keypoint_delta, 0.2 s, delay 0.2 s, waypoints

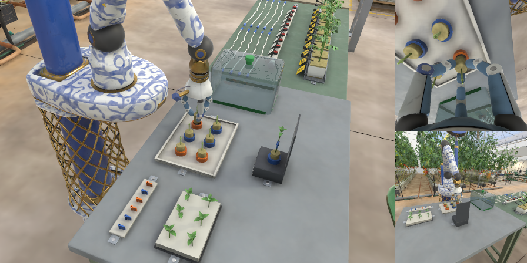R 16 656 866, -1 100 7, -16 -7 98, 22, tips 0 -20 146, 17 9 147, -16 9 146. Base. Camera 719, 2 65 76, 100 -3 0

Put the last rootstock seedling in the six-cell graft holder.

R500506503497499513503501483t500503499i496498498m503498499 B499499500
